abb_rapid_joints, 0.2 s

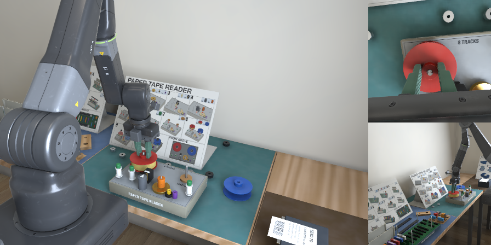R joints -12 47 114 -7 12 18, 454 9 843, 12 0 -99, 0 -100 0, 27. Torso joints 510. Base. Camera -298 -470 1389, 82 36 -43, 42 -91 4
MoveAbsJ [-11.6,47.2,113.7,-6.7,12.2,18.0], vmax, fine, tool0;
g_MoveTo 27.2;
Set_torso [509.9];
Set_base [0.0,0.0,0.0];

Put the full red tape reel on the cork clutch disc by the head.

MoveAbsJ [-11.6,47.2,113.6,-6.5,12.4,17.8], vmax, fine, tool0;
g_MoveTo 37.2;
Set_base [0.0,0.2,0.0];
